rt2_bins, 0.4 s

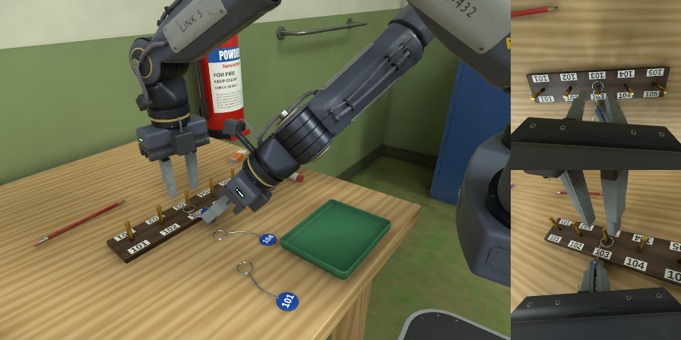R 524 362 22, 63 37 -68, 38 -91 -14, 2. L 585 367 66, 0 0 -100, -23 -97 0, 33. Camera 149 679 351, 57 -69 -45, -79 -62 -5

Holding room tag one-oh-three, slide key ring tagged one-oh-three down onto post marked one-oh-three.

0 125 128 128 151 145 99 255 113 155 172 128 128 128 178
